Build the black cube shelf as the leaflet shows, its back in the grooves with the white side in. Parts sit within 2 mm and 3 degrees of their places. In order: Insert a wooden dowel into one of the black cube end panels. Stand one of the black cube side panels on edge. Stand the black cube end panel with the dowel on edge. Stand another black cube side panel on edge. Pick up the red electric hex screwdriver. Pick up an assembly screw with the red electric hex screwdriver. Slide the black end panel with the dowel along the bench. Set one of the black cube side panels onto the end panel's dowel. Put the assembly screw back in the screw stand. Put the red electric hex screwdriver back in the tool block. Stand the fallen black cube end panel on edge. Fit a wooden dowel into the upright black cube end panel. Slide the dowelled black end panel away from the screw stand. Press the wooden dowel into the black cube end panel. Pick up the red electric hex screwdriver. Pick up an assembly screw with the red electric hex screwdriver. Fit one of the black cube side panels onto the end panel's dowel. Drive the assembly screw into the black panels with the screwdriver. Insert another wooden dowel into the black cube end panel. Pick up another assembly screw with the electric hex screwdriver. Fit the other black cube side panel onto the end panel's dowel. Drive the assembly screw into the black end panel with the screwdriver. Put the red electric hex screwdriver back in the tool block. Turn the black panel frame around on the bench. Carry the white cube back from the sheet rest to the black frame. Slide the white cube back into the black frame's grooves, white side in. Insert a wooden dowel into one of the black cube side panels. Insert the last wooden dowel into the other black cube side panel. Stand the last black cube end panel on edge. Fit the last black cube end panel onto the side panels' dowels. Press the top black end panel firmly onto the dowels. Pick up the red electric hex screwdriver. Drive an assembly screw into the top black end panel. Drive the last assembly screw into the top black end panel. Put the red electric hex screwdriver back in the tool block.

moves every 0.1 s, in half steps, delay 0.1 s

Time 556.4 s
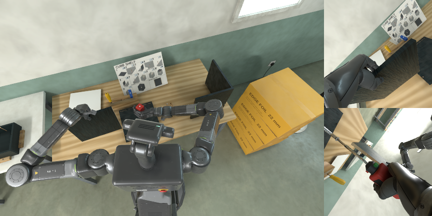C560 R454751397423500564436500423000t517538619i521550621m505543619r488546619l472563609e575715369 L389728370500600501519501402009t516469624i521445626m505446625r488448621l474450609e348697284

B504494430
B505493425
B505493420
B505492417
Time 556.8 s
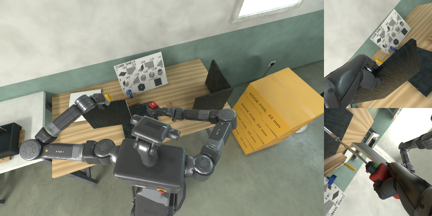C560 R477751402437500577423500437000t517538619i521550621m505543619r488546619l472563609e590715352 L409728389500600501500501400009t516469624i521445626m505446625r488448621l474450609e351697313

B505492416
B505492415
B505492417
L501492496 B505492420
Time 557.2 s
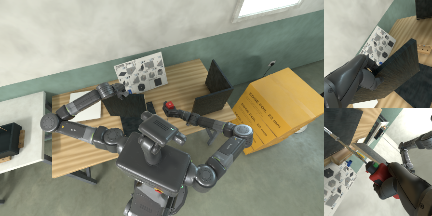C560 R503751404454500589411500454000t517538619i521550621m505543619r488546619l472563609e605715327 L434728405501600501479501402009t516469624i521445626m505446625r488448621l474450609e363697346

Lt500455475r500505498 B505493425
B505494430
B504494437
B504495445
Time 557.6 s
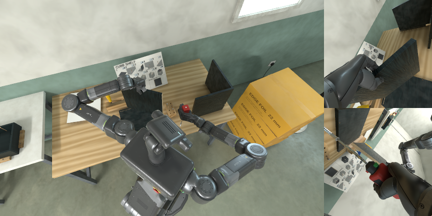C560 R531751398475500597403500475000t517538619i521550621m505543619r488546619l472563609e612715302 L463728415501600500458501409009t516469624i521445626m505446625r487448621l473450609e381697373

Li497529483r502506497 B503496455
B502497465
B501497475
B501498486
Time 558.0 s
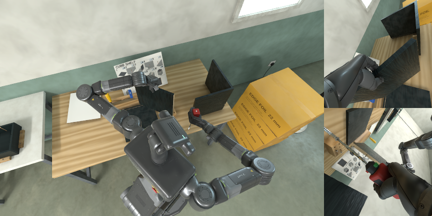C560 R549751391491500600400500491000t517538619i521550621m505543619r488546619l472563609e614715286 L486728419501600500444501417009t516469624i521445625m505446625r488448622l473450609e394697388

hold
hold
hold
hold
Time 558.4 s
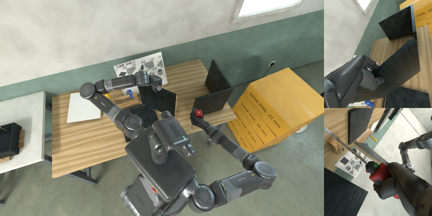C560 R552751390494500600400500494000t517538619i521550621m505543619r488546619l472563609e615715283 L489728419501600500442501419009t516469624i521445625m505446625r488448621l473450609e397697390

hold
hold
R503498500 L518494509500508500500
R506500502t501525489r500499500l501499500 L537496525500516500500
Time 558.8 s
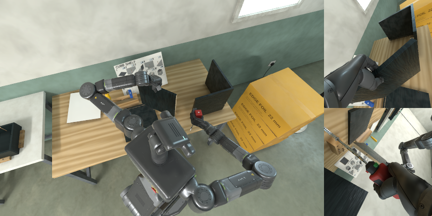C560 R552751390494500600400500494000t517538619i521550621m505543619r488546619l472563609e615715283 L489728419501600500442501419009t516469624i521445625m505446625r488448621l473450609e397697390

R509504508 L560500543500524500500
R514506511 L573502553500530500500
R516508513r500501500 L583502559502534501500
R516506513 L583502559503534500500
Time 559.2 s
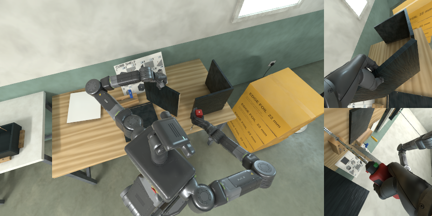C560 R553753391494500600400500494000t517538619i521550621m505543619r488546620l472563609e614714284 L498729426501600500431500428009t516469624i521445625m505446625r488448621l473450609e405699398

R515506510r500499499 L583500557501534498500
R514504508r501497498 L580500557501534498500
R512504507 L582500558501536498500
R512506510 L582500558503536500500e583514541
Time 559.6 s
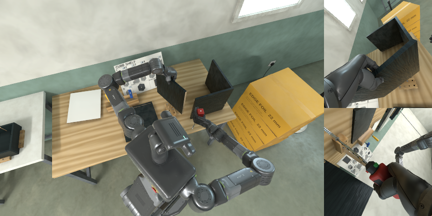C560 R556754394494500600400500494000t517538619i521550621m505543619r488547619l472563609e614714286 L514731438501600500416500446009t516469624i521445625m505446625r488448621l473450609e419703409

R512506510 L582500558501536498500e592510538
R512506510 L582500558501534498500e595512533
R514506508 L578510556501534498500e598514528
R514506508r500499500 L575522550503532500500e596512521
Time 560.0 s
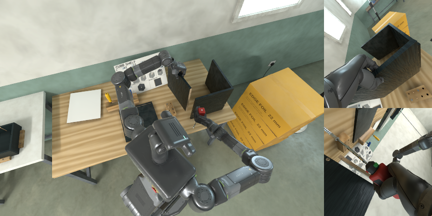C560 R559756397494500600400500494000t517538619i521550621m505543619r488546618l472563609e613714289 L530733450501600500406501467009t516469624i521445625m505446625r488448621l473450609e437706417

R512506510 L555548537503524500500t500456476i497529483
R512504510498500499500 L531566519503512500500
R509504508 L509574505500504500500
R506502505 L500560497
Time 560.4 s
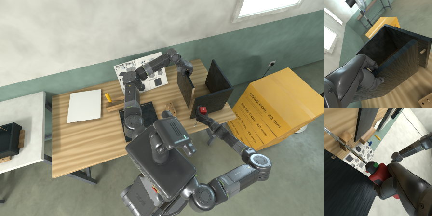C560 R561758399494500600400500494000t517538619i521550621m505543619r488546619l472563609e612714291 L541740459501600500402501483009t515469624i521445625m505446625r488448621l473450609e451710419

L497530495
hold
L501492496503500500500
L501490496
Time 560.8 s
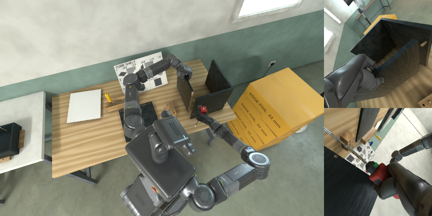C560 R563759401494500600400500494000t517538619i521550621m505543619r488546619l472563609e611713292 L541752459501600500401501483009t515469624i521445625m505446625r488448621l473450609e450713419

hold
hold
hold
hold
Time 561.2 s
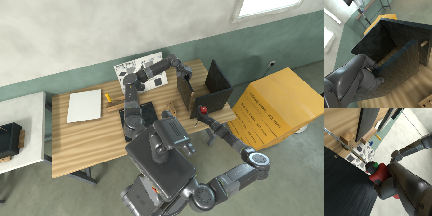C560 R563759401494500600400500494000t517538619i521550621m505543619r488546619l472563609e611714292 L542752459501600500401501483009t515469624i521445625m505446625r488448621l473450609e450713419

hold
hold
R499496502 L501492493
R497498507 L500492490500498500500
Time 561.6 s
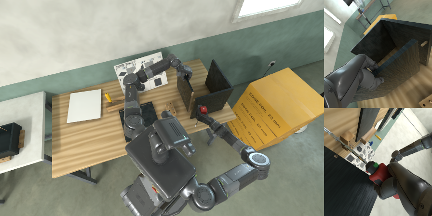C560 R563759401494500600400500494000t517538619i521550621m505543619r488546619l472563609e611714292 L542752459501600500401501483009t515469624i521445625m505446625r488448621l473450609e450713419

R493498515 L502492488502496501500
R491500518 L503494487500496503500
R489498520 L503496484500496503500
R491498521 L504498483500496500500
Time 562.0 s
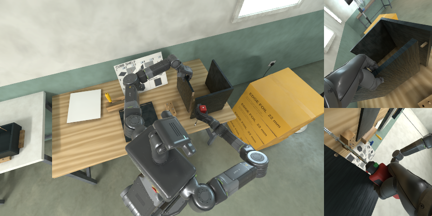C560 R562759404494500600400500494000t517538619i521550621m505543619r488546619l472563609e610714295 L542752458500600501402500482009t515469624i521445625m505446625r488448621l473450609e450713419

R493496518 L504498483
R494496513500500500500 L503500484
R497496507 L503500487502500501500
R496496505 L502500491
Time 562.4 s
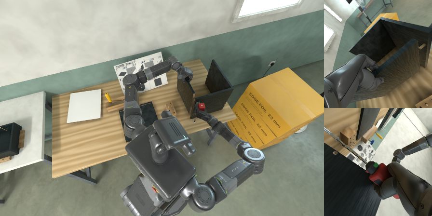C560 R560760408494500600400500494000t517538619i521550621m505543619r488546619l472563609e607715299 L543753455500600500402500480009t515469624i521445625m505446625r488448621l473450609e449714419

hold
hold
hold
hold
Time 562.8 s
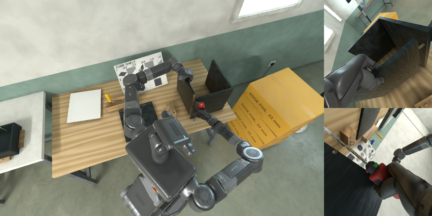C560 R560760409494500600400500494000t517538619i521550621m505543619r488546619l472563609e607715300 L543755455500600501402500480009t515469624i521445625m505446625r488448621l473450609e449714419

L498492496
Li497529483m500511494l500502499
L495492496
hold
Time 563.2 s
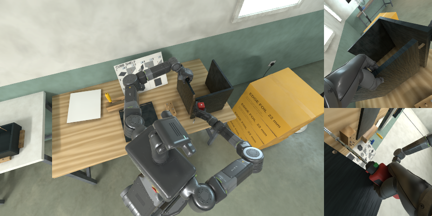C560 R560760409494500600400500494000t517538619i521550621m505543619r488546619l472563609e607715300 L543755455500600501402500480009t515469624i521445625m505446625r488448621l473450609e449714419

hold
hold
hold
hold
hold
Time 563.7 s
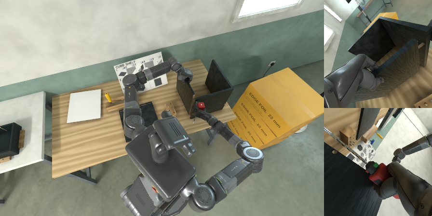C560 R560760409494500600400500494000t517538619i521550621m505543619r488546619l472563609e607715300 L542755455500600501402500480009t515469624i521445625m504446625r488448621l473450609e449714419

hold
Rt502526489r500499500
hold
L502490494l502501500
L503490493
L505490491
L503492490500500503500
hold
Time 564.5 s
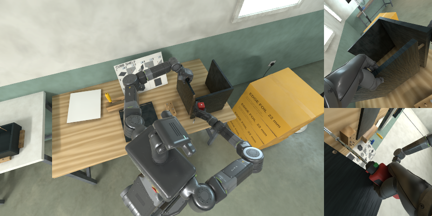C560 R560760409494500600400500494000t518538619i521550621m505543619r488547620l472563609e607715300 L543755454500600501402500480009t515469624i521445625m504446625r488448621l474450609e449714419

hold
L500490497
hold
hold
hold
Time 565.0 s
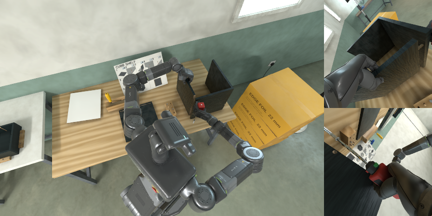C560 R560760409494500600400500494000t518538619i521550621m505543619r488547620l472563609e607715300 L543755454499600501402499480009t515469624i521445625m504446625r488448621l474450609e450714419

hold
L501490496
hold
L501490496
Lt501456477i497530483l500502499
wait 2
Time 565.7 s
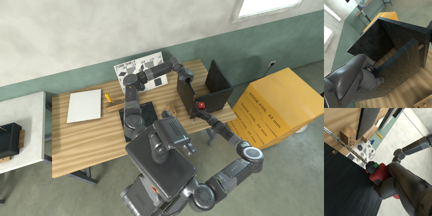C560 R560760409494500600400500494000t518538619i521550621m505543619r488547620l472563609e607715300 L544755454499600501402499480009t515469624i521445625m504446625r488448621l473450609e450714419

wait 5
L499492494
L499492492500498500500
L500492490
R500496497 L500492490
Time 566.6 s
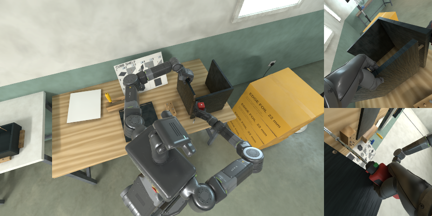C560 R560760409494500600400500494000t518538619i521550621m505543619r488547620l472563609e607715300 L544755454499600500402499479009t515469624i521445625m504446625r488448621l473450609e450714419

L502490491
R498496499 L502490491
L502490488
R498496499 L502492488
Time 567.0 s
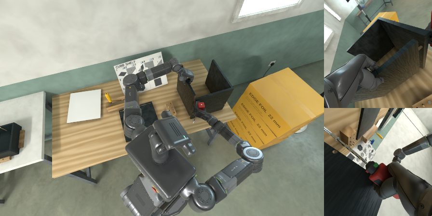C560 R560760409494500600400500494000t518538619i521550621m505543619r488547620l472563609e607715300 L544755453499600500402499479009t515469624i521445625m504446625r488448621l473450609e449714419

R498496499 L503492487
R499496502 L504494485
Lt502455476m500510496r500505498l501501499
Rt501526488i498479489
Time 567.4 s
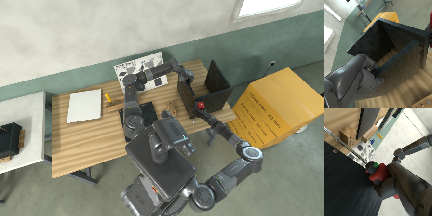C560 R560760409494500600400500494000t518538619i521549620m505543619r488547620l472563609e607715300 L544754452499600501402499479009t514470625i521446625m504447625r488448621l473450609e449714419

L505492491
Lm502511494
hold
hold
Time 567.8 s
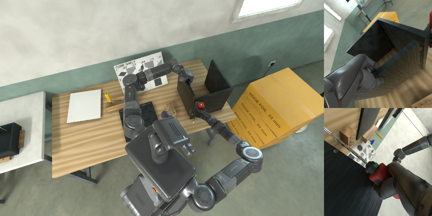C560 R560760409493500600400500493000t518538619i521549620m505543619r488547620l472563609e607715300 L544755452498600501402499479009t514470624i521446625m505447625r487448622l473450608e449714419

Lm500509495
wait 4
R500496497 L502492491
R501496493 L501494493498500499500
R496496492 L499494494497498500500
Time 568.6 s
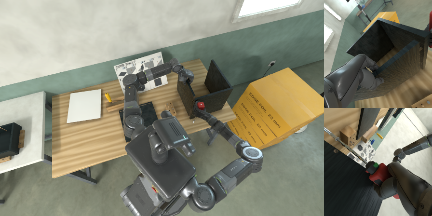C560 R560760409494500600400500494000t518538619i521549620m505543619r488547620l472563609e607715300 L544754452498600501402499479009t514470624i521446625m505447625r487448622l473450608e449714419

R490496490 L499494494t504454476
R486496489 L499492494500498500500
R488496490
R492498494 L501492496
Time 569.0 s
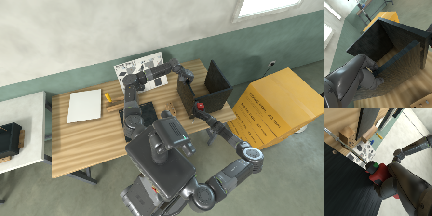C560 R558760408494500600400500494000t518538619i521550621m505543619r488547620l472563609e607715299 L543755451498600499403498477009t515470625i521446625m505447625r487448622l473450608e449714419

R494498498
R498496499
hold
hold
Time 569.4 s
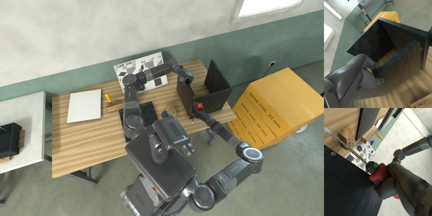C560 R557760408494500600400500494000t518538619i521550621m505543619r488547620l472563609e607716299 L543755451499600500403499477009t515470625i521446625m505447625r487448622l473450608e448714419

hold
hold
hold
hold
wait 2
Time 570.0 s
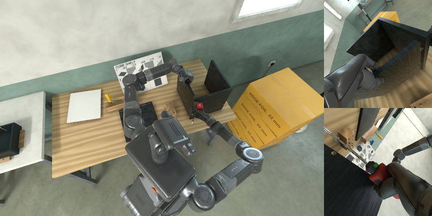C560 R557760408494500600400500494000t518538619i521550621m505543619r488547620l472563609e607716299 L543755451499600500403498477009t515470625i521446625m505447625r487448622l473450608e448714419

L501490493500496500500
L498490490499494502500r501506497
R498496499 L500490487
L503492484
R499496502 L507492482
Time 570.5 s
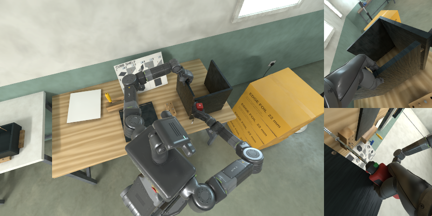C560 R557760408494500600400500494000t518538619i521549620m505543619r488547620l472563609e607716299 L543755451498600499403498475009t514470625i521447625m505447625r487448621l473449608e448714418

R499496504 L506492479
L508494478
R498496506 L509492479
L510492478
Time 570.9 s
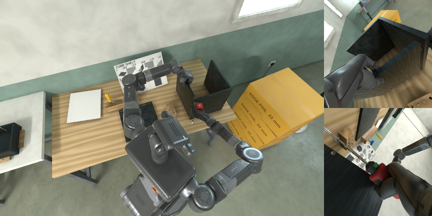C560 R557760408494500600400500494000t517538619i521548619m505543619r488546619l472563609e607716299 L543755450498600500403498474009t514470625i521447625m505447625r487448621l473450608e448714418

R498496509i498481491r500498499l500499500 L510492475
R497496510 L511492473t506454475
R496496512t503530485i499486496l500497499 L513492472t508452472i498524487m500512493l501501500
Rr501500500l501497499 L514492470498502499500
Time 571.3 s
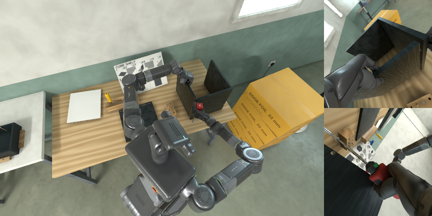C560 R557760408494500600400500494000t517537619i521547619m505543619r488546619l472563609e607716299 L543755448498600500404498474009t514470625i521447625m505447625r487448621l472450608e447714418

R496496512 L514492467
hold
hold
hold
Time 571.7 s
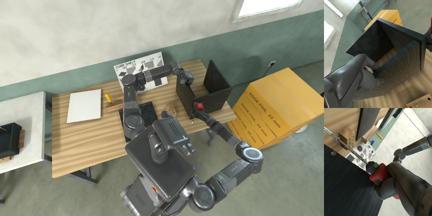C560 R557760408494500600400500494000t517538619i520547619m505543619r489546619l472561609e607716299 L543755448498600500404498473009t513470624i521447625m508447625r487448621l472450609e447714418

hold
R493494512
hold
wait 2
R495494503 L510492485
